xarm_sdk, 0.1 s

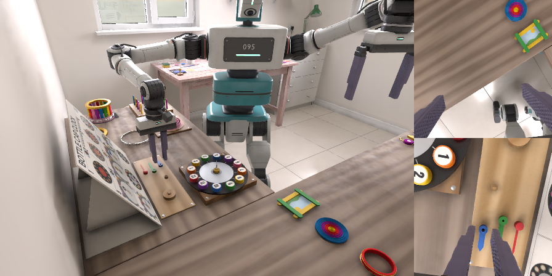R 440 -346 43, 0 0 -100, 49 -87 0, 27. L 520 301 316, 0 0 -100, 9 -100 0, 128. Base. Camera 1171 -182 537, -87 1 -49, 1 100 1
right.set_servo_cartesian([440.0, -345.5, 42.6, 179.8, -0.2, 29.5])
right.set_gripper_position(178)
left.set_servo_cartesian([520.3, 300.8, 315.7, -180.0, 0.0, 5.1])
left.set_gripper_position(850)
base.move(0.0, 0.0, 0.0)

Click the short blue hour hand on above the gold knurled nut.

right.set_servo_cartesian([440.9, -345.2, 37.6, 179.7, -0.2, 29.4])
left.set_servo_cartesian([520.4, 300.7, 315.6, -180.0, 0.1, 5.1])
